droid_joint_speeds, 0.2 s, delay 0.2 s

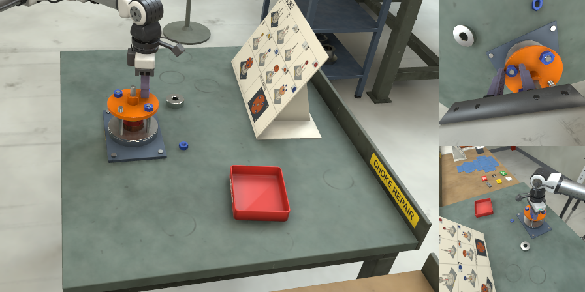R joints -42 91 84 106 87 95 137, 715 -95 122, 0 -1 -100, -37 -93 1, 31. Torso joints 667. Base. Camera 327 -1217 896, 38 68 -62, 90 -42 10

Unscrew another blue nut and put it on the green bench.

[0.00, 0.00, 0.00, 0.00, 0.00, 0.00, 0.00, 1.00, 0.000, 0.000, 0.000, 0.00]
